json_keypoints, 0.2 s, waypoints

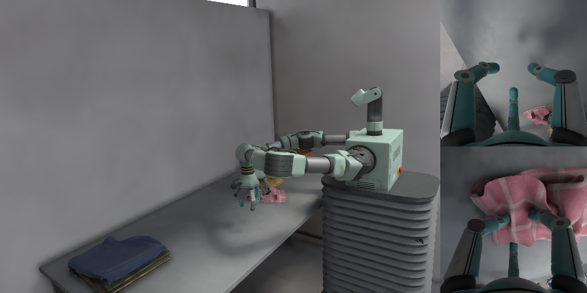R 603 76 800, -3 11 -99, -97 23 6, 58, tips 0 -17 146, 30 19 148, -50 29 147. L 436 391 895, 0 0 -100, 94 34 0, 56, tips 0 36 147, 31 -18 146, -31 -18 147. Base. Camera -325 1475 1492, 62 -75 -24, -78 -62 -8
{"right": {"points": [607.0, 62.7, 919.4, 640.9, 67.3, 798.0, 565.3, 85.2, 802.5], "thumb": [0.0, -17.1, 146.5], "index": [30.3, 19.4, 147.7], "middle": [-50.1, 28.8, 146.7]}, "left": {"points": [436.4, 390.7, 1014.8, 472.1, 403.8, 894.8, 400.7, 377.7, 894.8], "thumb": [0.0, 36.0, 146.6], "index": [31.4, -18.0, 146.4], "middle": [-31.1, -18.0, 146.9]}, "base": [0.0, 0.0, 0.000]}

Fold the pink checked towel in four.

{"right": {"points": [607.0, 64.1, 913.4, 630.6, 72.1, 792.7, 575.8, 85.0, 796.0], "thumb": [0.0, 3.0, 140.5], "index": [15.3, 9.4, 145.7], "middle": [-50.1, 29.4, 146.6]}, "left": {"points": [437.4, 391.3, 1014.1, 473.0, 404.3, 894.0, 401.5, 378.2, 894.1], "index": [31.4, -18.1, 146.3], "middle": [-31.1, -17.9, 147.0]}, "base": [0.0, 0.1, 0.001]}
